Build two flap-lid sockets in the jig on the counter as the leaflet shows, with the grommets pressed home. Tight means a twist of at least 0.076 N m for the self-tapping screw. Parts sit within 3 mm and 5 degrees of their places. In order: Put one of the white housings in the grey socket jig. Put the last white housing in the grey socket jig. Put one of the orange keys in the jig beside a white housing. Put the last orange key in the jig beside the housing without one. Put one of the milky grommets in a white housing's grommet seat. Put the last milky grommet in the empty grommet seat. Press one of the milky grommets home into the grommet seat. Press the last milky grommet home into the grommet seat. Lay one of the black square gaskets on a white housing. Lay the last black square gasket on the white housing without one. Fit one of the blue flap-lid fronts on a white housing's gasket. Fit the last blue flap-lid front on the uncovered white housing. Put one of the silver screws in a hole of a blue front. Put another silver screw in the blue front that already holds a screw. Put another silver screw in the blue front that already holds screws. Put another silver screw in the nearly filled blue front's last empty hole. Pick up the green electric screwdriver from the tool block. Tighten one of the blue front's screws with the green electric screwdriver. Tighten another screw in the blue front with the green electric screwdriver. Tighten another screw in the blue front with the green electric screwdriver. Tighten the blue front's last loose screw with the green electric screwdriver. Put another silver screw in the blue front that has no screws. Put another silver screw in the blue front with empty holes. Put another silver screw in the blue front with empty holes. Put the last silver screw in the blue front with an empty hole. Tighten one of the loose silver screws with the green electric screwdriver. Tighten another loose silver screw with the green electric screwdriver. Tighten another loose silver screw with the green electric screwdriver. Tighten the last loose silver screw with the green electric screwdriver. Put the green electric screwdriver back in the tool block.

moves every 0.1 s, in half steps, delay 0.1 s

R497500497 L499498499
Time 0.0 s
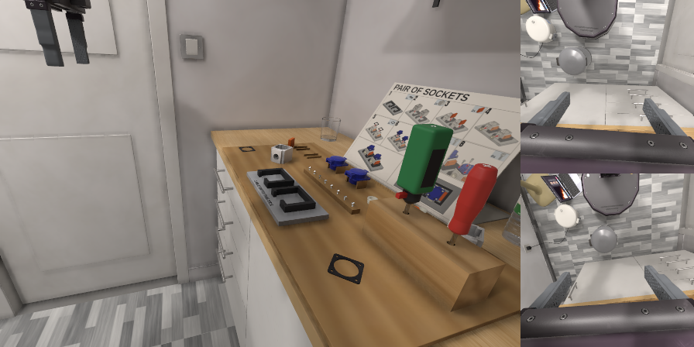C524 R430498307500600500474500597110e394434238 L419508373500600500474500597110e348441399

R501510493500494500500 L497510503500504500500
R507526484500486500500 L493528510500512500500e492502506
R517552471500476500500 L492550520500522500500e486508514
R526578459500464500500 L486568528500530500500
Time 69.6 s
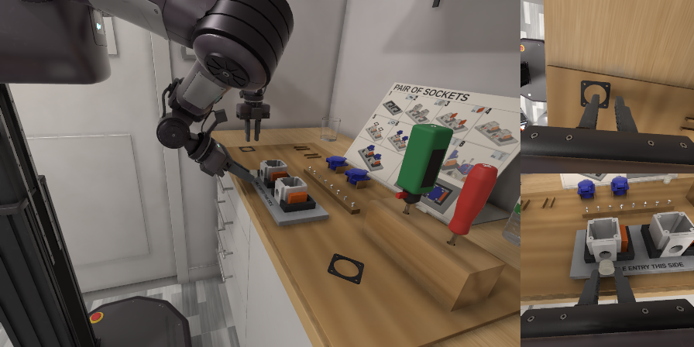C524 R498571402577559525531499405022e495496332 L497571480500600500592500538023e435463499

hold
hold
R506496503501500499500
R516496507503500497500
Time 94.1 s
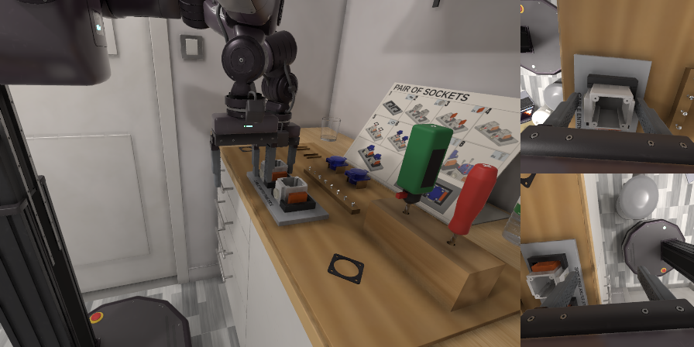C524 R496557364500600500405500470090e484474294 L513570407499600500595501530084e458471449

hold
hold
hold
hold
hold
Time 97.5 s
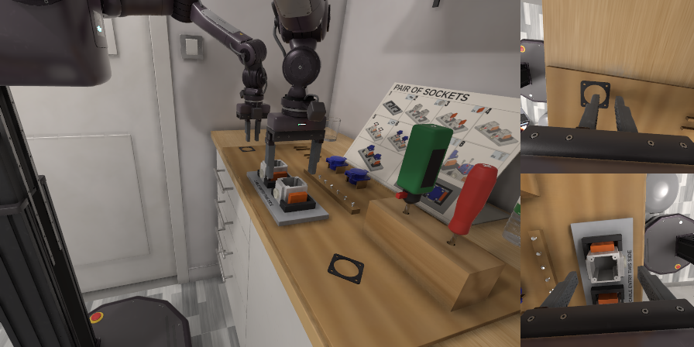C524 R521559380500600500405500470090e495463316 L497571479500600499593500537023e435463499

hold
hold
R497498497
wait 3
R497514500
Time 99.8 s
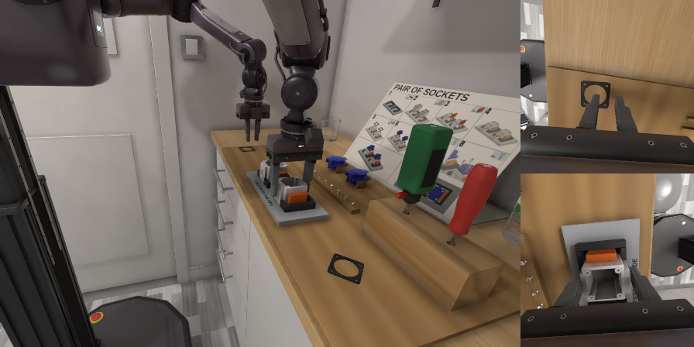C524 R521570380499600500405500469066e497468318 L497571480500600500593500537023e435463499

hold
R496504499499500499518
hold
hold
hold
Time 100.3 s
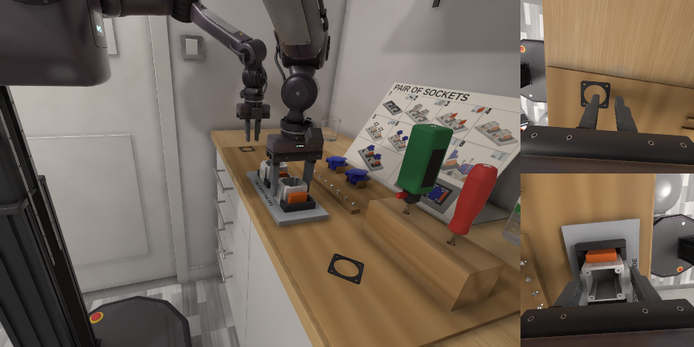C524 R521570380500600500405500470066e497468318 L497571480500600500593500537023e435463499

R497502500
hold
hold
hold
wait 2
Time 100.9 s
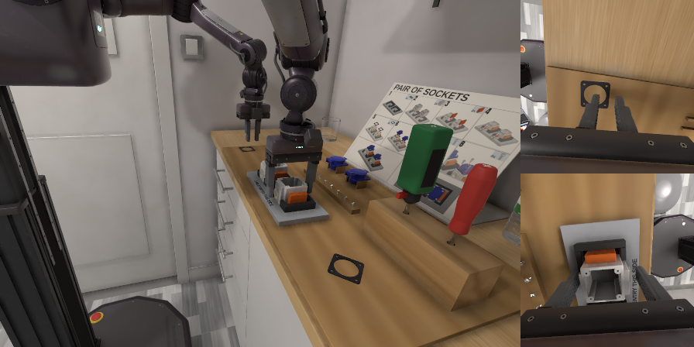C524 R521570380500600499405500469084e497469318 L497571480500600500593500537023e435463499

R499498499
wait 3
R497476500 L499508496500498500500
R497452497500500500460e499476499 L500520492
R500438492500500500460e494468486 L500526492
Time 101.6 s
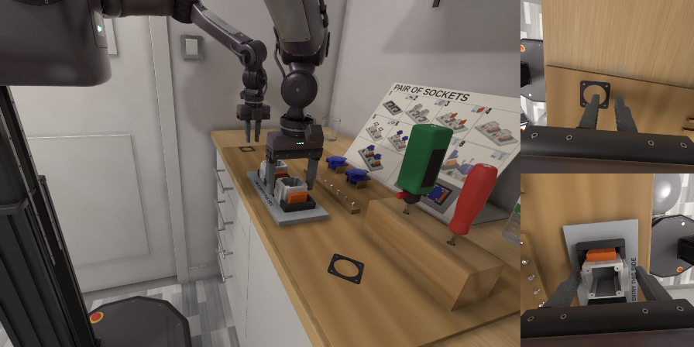C524 R521567380500600499405500469084e496468318 L497572479500600499593500538023e435463499

R503434483500500500460e491472480 L500526497501500499500
R504454470500500500500e488484472 L497522500
R509480456500502500500e487492468 L500512500501500499477
R516504435500512500460e484504465 L497508500500500500500
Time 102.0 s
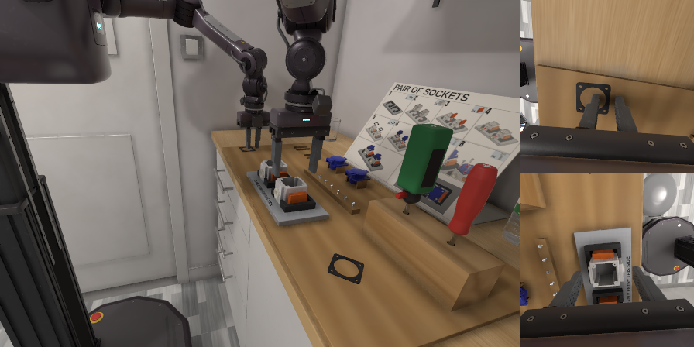C524 R522555375500600500405500470067e494462312 L497578478500600500593500538023e437466497

R524516418500528500463
R531532405500548500500
R535544398500566500500
R537546396500572500500
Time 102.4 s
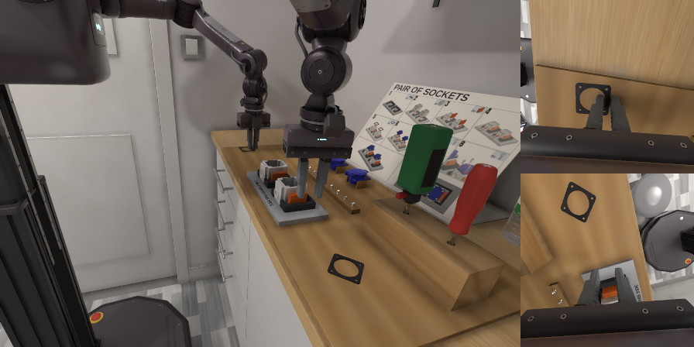C524 R528561355500600500400500498023e488464301 L498578478500600500593500538007e437467497

R535544400500568500500
R526532422499552499500e488508486
R515520450499534499500e497502497
R507508479499518499500e501504499
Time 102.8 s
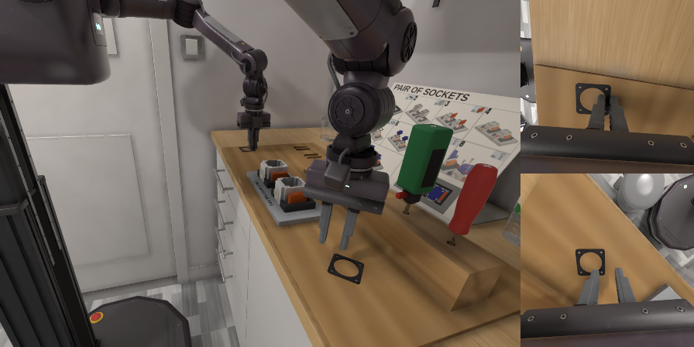C524 R535570336500600500409500542023e483469293 L498578478500600500593500538007e437467497

hold
hold
hold
hold
hold
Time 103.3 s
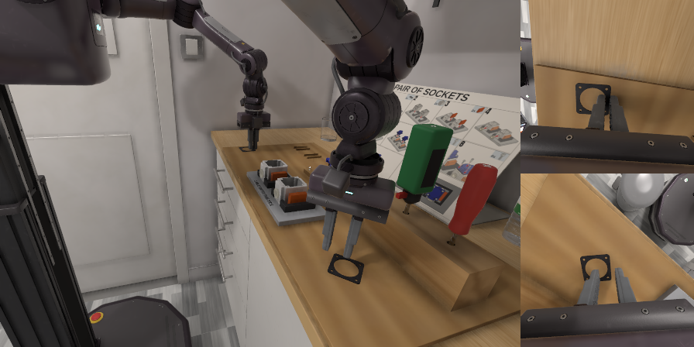C524 R536571334500600500412500547023e483469293 L498578478500600500593500538007e437467497

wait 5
R497498503
hold
hold
hold
L497482497500498500500
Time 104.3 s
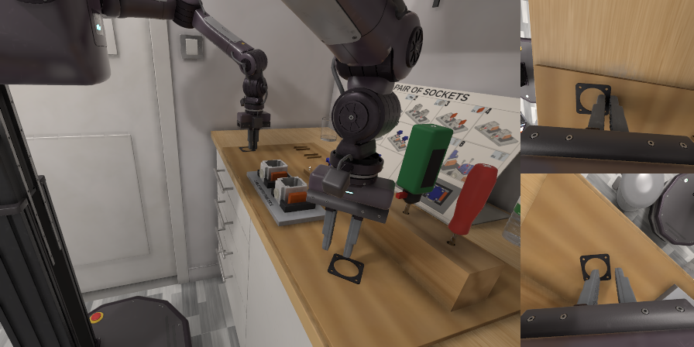C524 R536571334500600499412500547023e483469293 L498578478500600500593500538007e437467497

L497462489500492500500
L507456462500474500500
L513460429500454500500
L518466404500440500500
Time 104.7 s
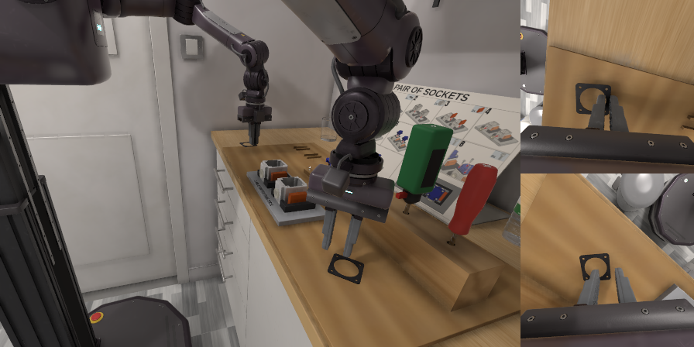C524 R536570334500600499412500547023e483469293 L499571472500600500586500551007e437465497

L524468389500430500500
R499498501 L525468385500424500500e549514436
L524468384500424500500e550496426
L524466384499426499500e547486417
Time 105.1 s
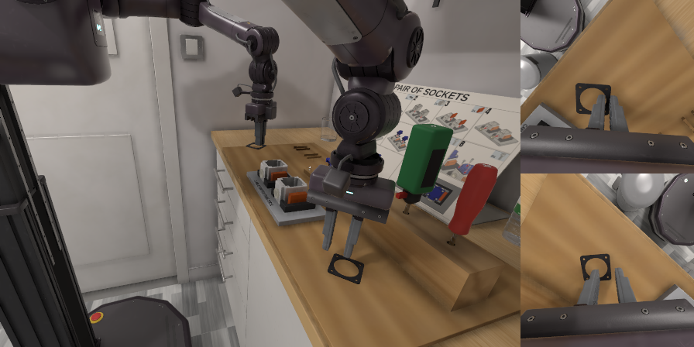C524 R536571334500600499412500547023e483469293 L504564447500600501547499588007e445467487

L524466387499424499500e543486410
L522468388499424499500e537496408
L521470395499430499500
L514482422500448500500
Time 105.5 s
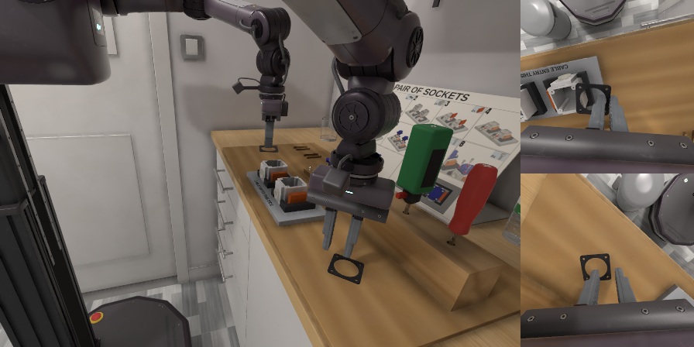C524 R536571334500600500412500547023e483469293 L510556421500600500491500600007e454464468

L506494453499468501500
L503504480499484499500
L499510499
hold
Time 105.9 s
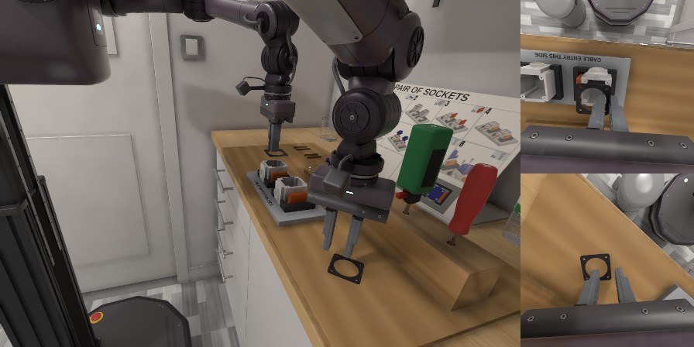C524 R536571334500600499412500547023e483469293 L512556412500600500470500595007e457467458

L496502501
hold
hold
L496508501
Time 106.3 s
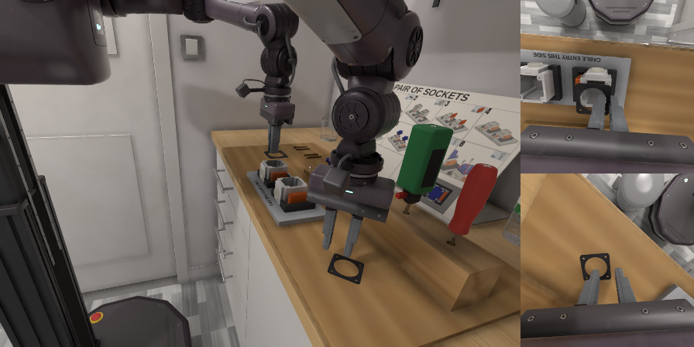C524 R536571334500600499412500547023e483469293 L512557412500600500470500595007e457467458

L494518503499500501500
L496522501
L497518500
L497514500
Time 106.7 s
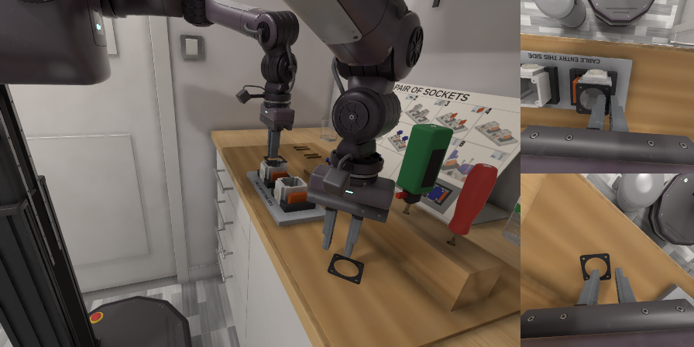C524 R536571334500600499412500547023e483469293 L512561412499600500470500595007e457470457

L497508503
hold
L494500503
hold
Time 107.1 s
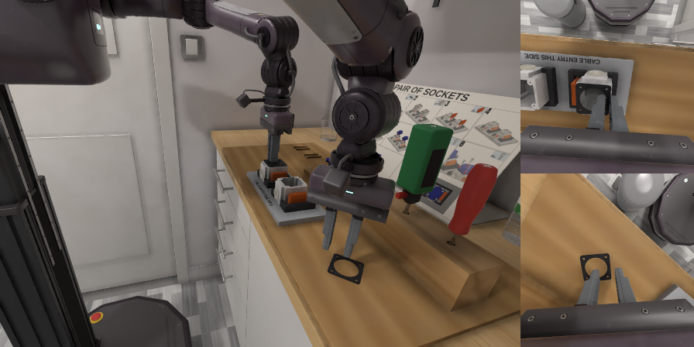C524 R536571334500600499412500547023e483469293 L512563412500600500470500595007e457471457

hold
L497498500500500500513
hold
hold
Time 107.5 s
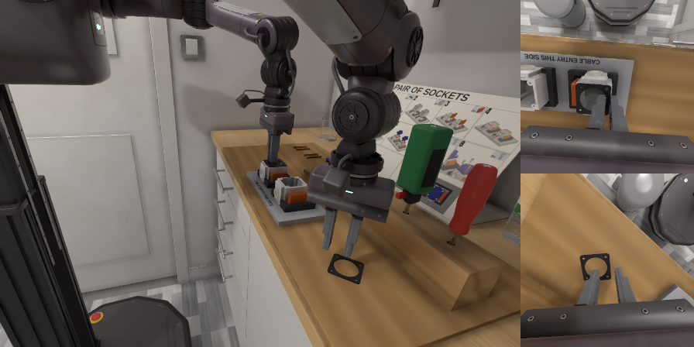C524 R536571334500600499412500547023e483469293 L512563412500600500470500595007e457471457

hold
hold
hold
hold
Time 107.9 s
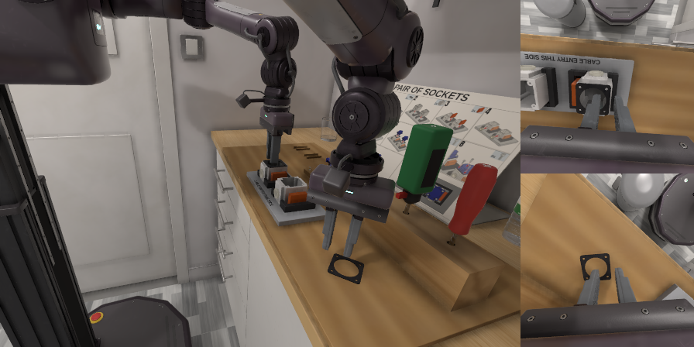C524 R536571334500600499412500547023e483469293 L512563412500600500470500595020e457471457

hold
R496516501 L496478504
R494532503 L494460509500500500540
R496532504 L488452527e495466523
R497524503501500499477 L478454551e488454541
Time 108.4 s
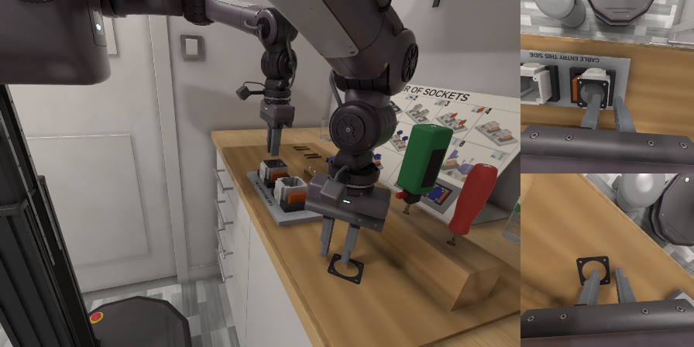C524 R536575335500600499411500547023e484470294 L512557413500600500470500595020e457469458

R496512501 L470462580e477458567
L463470598e466462581
L462470608e457460581
L463474601e456470571
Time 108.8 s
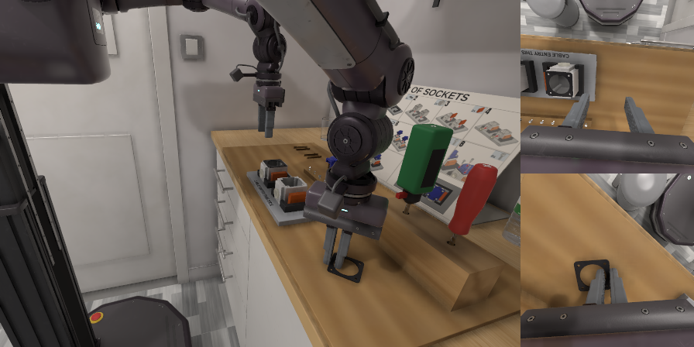C524 R536578335500600500411500546007e484471295 L506549432500600500470500595059e451459474

L470480577e467482549
L479486547
L489492523
hold
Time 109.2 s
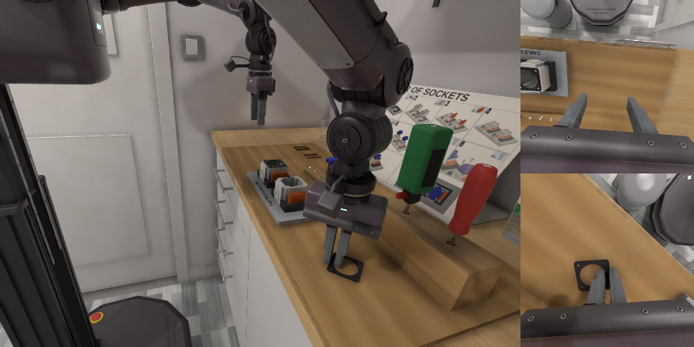C524 R536578335500600500411500547007e484472295 L501545447500600499470501595060e443453487

hold
hold
hold
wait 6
R497480503
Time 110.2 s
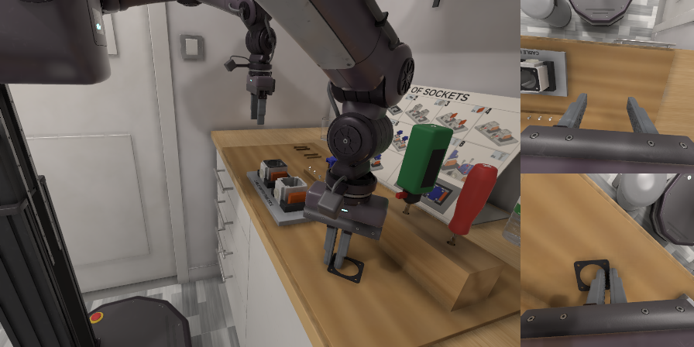C524 R536578335500600500411500547007e484472295 L501545447499600500470500595060e443453488

R496462510500496500500
R488454536500482500500
R480454561500470500500
R473454585499458501500
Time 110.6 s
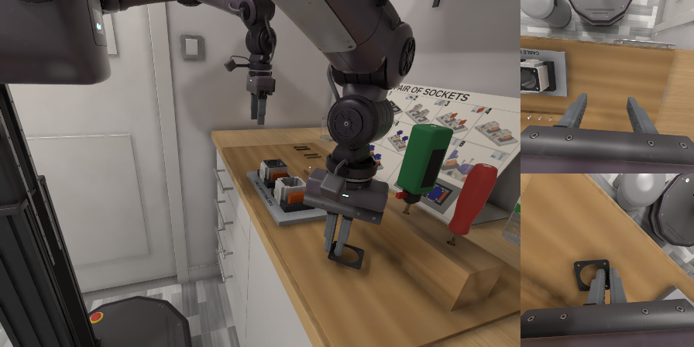C524 R535572338500600501409500541007e484470294 L501545447499600500470500595060e443453488

R468454599499450501500
R461456604500448500500e530476552
R452458598500448500500e528472552
R445460591500450500500
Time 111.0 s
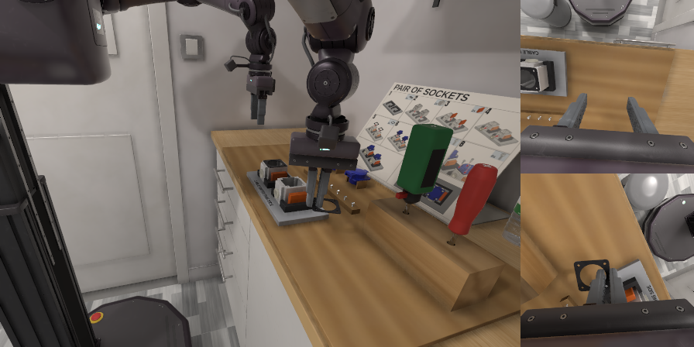C524 R529562359500600500400500506007e489465302 L501545447499600500470500595060e443454488

R443464581500452500500
R458480557500466500500
R475492537501480501500
R486506517
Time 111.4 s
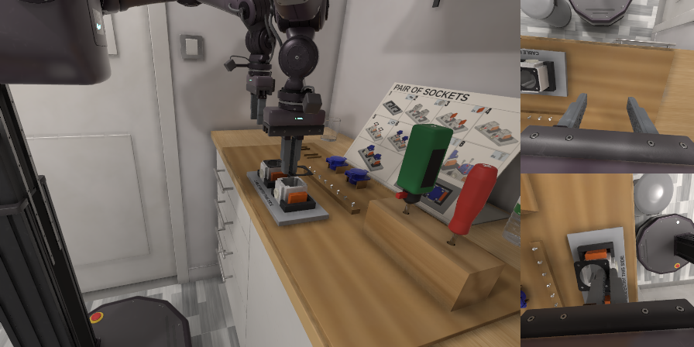C524 R518555377501600500404500472007e494461311 L501545447499600500470500595060e443453487

R494510503500498500500
R499506499
hold
hold
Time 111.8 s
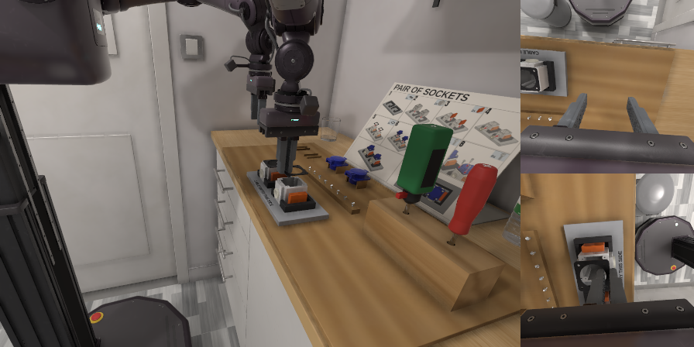C524 R517556379500600500405500468007e494462313 L501545447499600500470500595060e443453487

R496510501
R496520501
R497522500499498499500
R499518499
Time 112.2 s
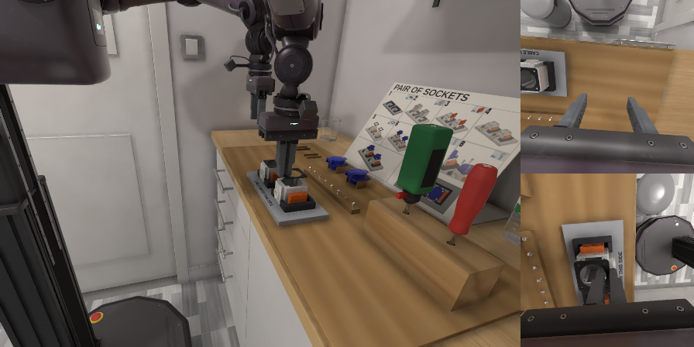C524 R517559379500600500405500468007e495463314 L501545447499600500470500595060e443453487

R497514500
R497510500
hold
hold
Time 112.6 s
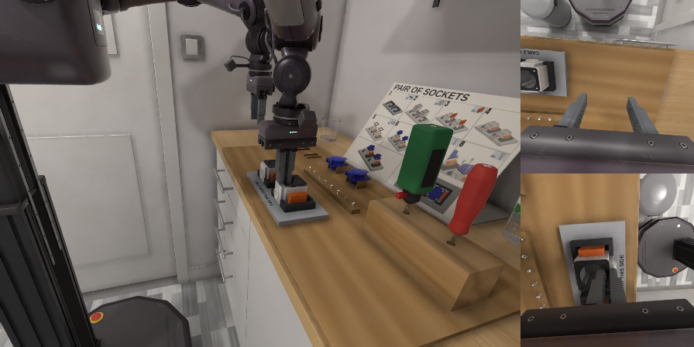C524 R517563378500600499405500467007e495465314 L501545447499600500470500595060e443453487

hold
R496498501501500499512
hold
hold
R499498501
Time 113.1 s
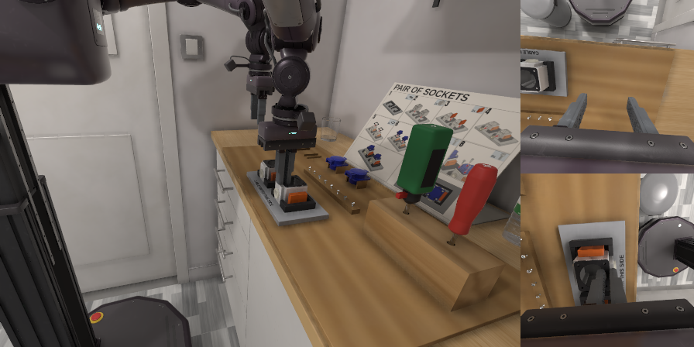C524 R517563378501600500406501467007e495465314 L501545447499600500470500595060e443453488

hold
hold
hold
hold
R497482500
